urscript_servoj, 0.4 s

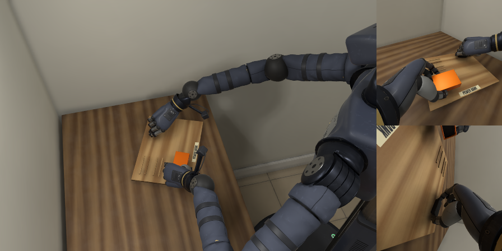R joints 66 1 -83 42 93 -28 -83, 709 83 22, 61 5 -79, -8 100 0, 28, tips 15 17 124, 15 76 125, 6 44 72, -10 40 63, -21 39 58. L joints 31 63 -59 116 19 -37 106, 521 201 61, 23 -61 -76, -94 -34 -1, 29, tips 15 -16 124, 15 -74 125, 6 -45 63, -10 -42 56, -22 -42 51. Torso joints 750. Base. Camera 99 791 1192, 34 -53 -78, -85 -53 -1
servoj([1.1475, 0.0260, -1.4472, 0.7262, 1.6304, -0.4899, -1.4547]) # right
rq_move(181) # right
set_thumb([0.015, 0.017, 0.124]) # right
set_index([0.015, 0.076, 0.125]) # right
set_middle([0.006, 0.044, 0.072]) # right
set_ring([-0.010, 0.040, 0.063]) # right
set_little([-0.021, 0.039, 0.058]) # right
servoj([0.5332, 1.1050, -1.0235, 2.0322, 0.3283, -0.6435, 1.8459]) # left
rq_move(178) # left
set_thumb([0.015, -0.016, 0.124]) # left
set_index([0.015, -0.074, 0.125]) # left
set_middle([0.006, -0.045, 0.063]) # left
set_ring([-0.010, -0.042, 0.056]) # left
set_little([-0.022, -0.042, 0.051]) # left
set_torso([0.750])
set_base([0.000, 0.000, 0.0000])

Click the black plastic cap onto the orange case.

servoj([1.2168, 0.0769, -1.5196, 0.8368, 1.6183, -0.4886, -1.2918]) # right
rq_move(221) # right
set_thumb([0.016, 0.040, 0.119]) # right
set_index([0.018, 0.052, 0.119]) # right
set_middle([0.006, 0.044, 0.067]) # right
set_ring([-0.010, 0.040, 0.059]) # right
set_little([-0.020, 0.039, 0.055]) # right
servoj([0.5333, 1.1059, -1.0230, 2.0343, 0.3284, -0.6448, 1.8465]) # left
rq_move(219) # left
set_thumb([0.017, -0.039, 0.120]) # left
set_index([0.018, -0.052, 0.120]) # left
set_ring([-0.010, -0.043, 0.056]) # left
set_base([0.000, 0.000, -0.0003])
